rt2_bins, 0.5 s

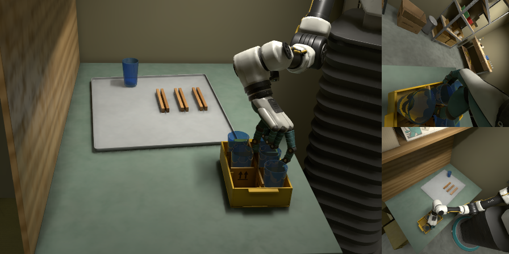R 578 -120 83, 25 -4 -97, 18 98 1, 64, tips 15 7 125, 24 85 126, 6 86 126, -10 42 59, -22 41 54. Base. Camera 1608 221 756, -76 -42 -50, -50 86 4

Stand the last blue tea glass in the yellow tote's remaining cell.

0 122 116 158 127 130 105 71 128 126 128 128 130 128 128 130 128 128 128 130 128 128 130 128 128 128
